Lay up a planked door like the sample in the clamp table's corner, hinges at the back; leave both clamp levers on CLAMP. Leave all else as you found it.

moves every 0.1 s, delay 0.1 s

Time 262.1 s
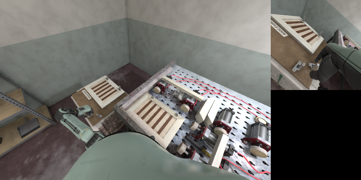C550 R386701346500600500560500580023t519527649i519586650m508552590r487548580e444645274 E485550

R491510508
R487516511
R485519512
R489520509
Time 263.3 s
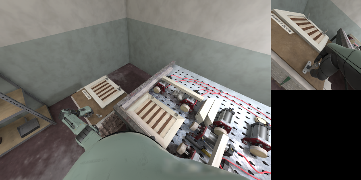C550 R379717352500600500561500579013t520532648i521577650m508552589r487548580e433634281 E485550

Rt500504500i500495500r499500500
Ri501496500m500500501r500500501
Rt500504500i501495500r501500500
Rt500504500i501495500
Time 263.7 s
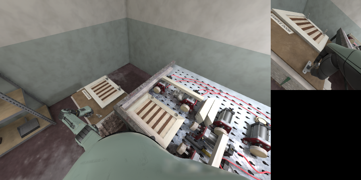C550 R379717352500600500561500579006t520537648i522571650m508552590r486548580e433634281 E485550

Ri500495500
Rt500501500i500498499
Rt500505499i500495498m500500498r500500498
Rt501509498i502492497m500499496r500500496
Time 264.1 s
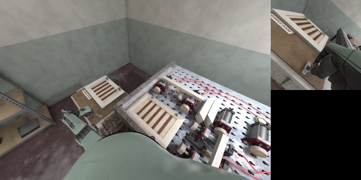C550 R379717352500600500561500579005t519537649i521569650m508552590r487548579e433634281 E485550

Rt501510497i502491497
Rt501510497i502489497m500500496r500500496
R500500500m500500496r500500497
Rm500500496r500500497
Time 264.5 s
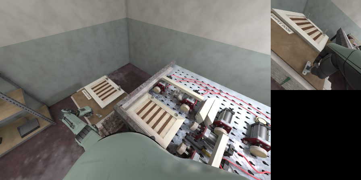C550 R379717352500600500561500579003t519538648i522569650m508552584r487548574e433634281 E485550

Ri501490497m500500496r500500497
hold
R500494500m500500496r500501497
R500486500
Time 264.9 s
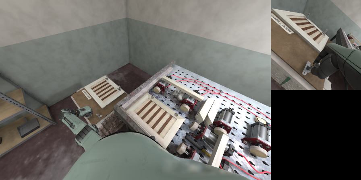C550 R379716352500600500561500579003t519538648i522568650m508552580r487549571e433634281 E485550

R500477500
R501470500t502510498m500501498r499501498
R501466500
R503467501500499500500
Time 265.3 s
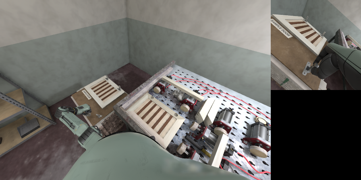C550 R379703352500600500561500579003t519538649i522568650m508553577r486550568e436637279 E485550

R512471504500497500500t503510497m500501499r500502499
R524475507500494499500
R535481509500492499500
R542485511500490500500
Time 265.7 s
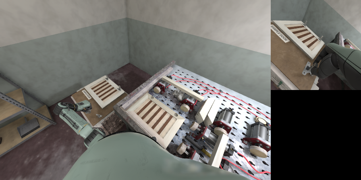C550 R389692355500600500554500584004t520538648i522568650m508554576r486552567e445645277 E485550

R546486512499489500500
R551485514500488500500
R556484515500487500500
R558483515500486499500
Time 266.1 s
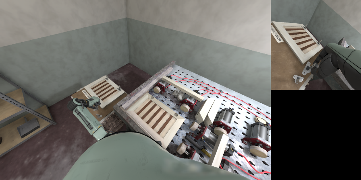C550 R411685360499600500537501593004t520538648i522568650m508554576r486552567e463654273 E485550

R558483515500486499500
R558485516500486500500
R559487516500486500500
R559492516500485499500
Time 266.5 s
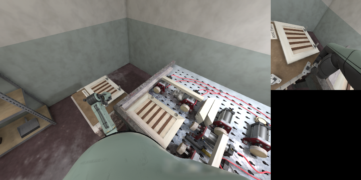C550 R437678367499600499516501599004t520538648i522568650m508554576r486552567e477658271 E485550

R559497516501485499500
R559499516501486500500
R558500515500487500500
R557500515500487499500
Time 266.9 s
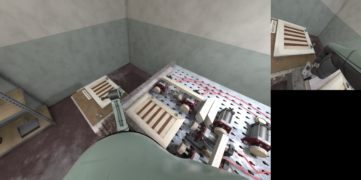C550 R463677374499600499494500600004t520538648i522568650m508554576r486552567e488660270 E485550

R557500515501486499500
R558500515500486499500
R560500516500486500500
R560500516500485500500
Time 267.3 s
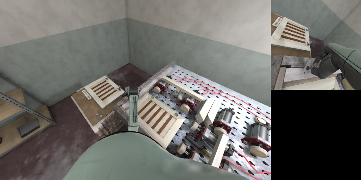C550 R486677380500600500475500597004t520538648i522568650m508554576r486552567e494659274 E485550

R560500516500485499500
R560501516500486499500
R560502516500486500500
R558505515501486500500
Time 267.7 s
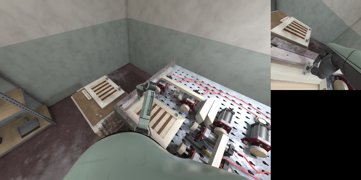C550 R517678387500600500451500587004t520538648i522568650m508554576r486552567e510652288 E485550

R555507515501487499500
R550508513500488499500
R546507512500489499500
R538506510500491499500
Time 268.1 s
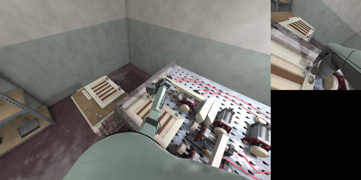C550 R540682393500600500435500576004t520538648i522568650m508554576r486552567e524641299 E485550

R527504507500493500500
R515503504501496500500
R506501502501499499500
hold
